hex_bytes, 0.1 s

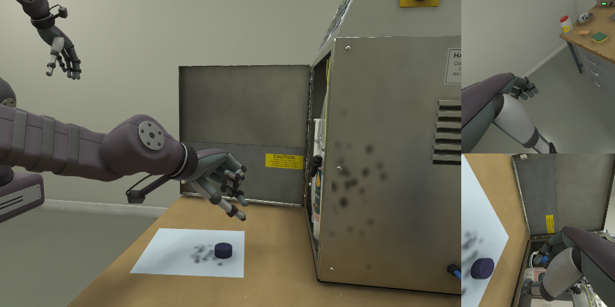R 24 213 617, 72 69 7, 12 -22 97, 17, tips 16 17 140, 15 65 141, 6 35 80, -9 32 70, -22 32 62. L -537 -61 1090, 0 100 0, -16 0 -99, 114, tips 15 24 137, 21 -109 141, 4 -109 141, -13 -110 136, -28 -111 118. Camera 309, 0 17 99, 100 -2 0

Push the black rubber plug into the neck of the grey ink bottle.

7448627F48427E48CAE45802819800800800800800800800800800800800800800800800800800800800000800800800800800800800800800800800800800800800
